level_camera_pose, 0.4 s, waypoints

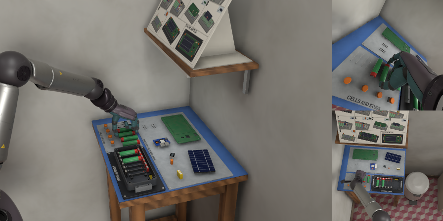R -149 750 1251, 1 100 1, 95 -1 32, 42, tips 15 8 124, 16 86 126, 7 43 74, -10 41 66, -21 39 59. Base. Camera 771, 0 47 89, 100 0 0
R463688563501600501595499532042t500500500i500500500m500500500r500500500l500500500 B500500500

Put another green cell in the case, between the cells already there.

R463688563501600501595499532025t500514499i500486499m500500498r500500498l500500498
